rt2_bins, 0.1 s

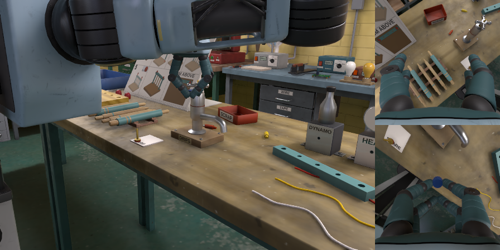R 326 -136 1029, 1 0 -100, 65 -76 0, 13, tips 18 -14 131, 19 15 131, -19 6 128, -19 -7 128. L 415 208 1115, 46 -37 -81, -62 -78 0, 112, tips 19 66 131, 19 -66 131, -19 -66 131, -19 66 131. Base. Camera -170 -652 1174, 65 69 -30, 73 -68 1

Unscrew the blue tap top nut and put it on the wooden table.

0 127 128 114 128 128 128 254 128 128 128 128 128 128 128 128 128 128 128 128 128 128 128 128 128 128 0 128 128 128 128 128 128 128 128 128 128 128 128 128 128 128
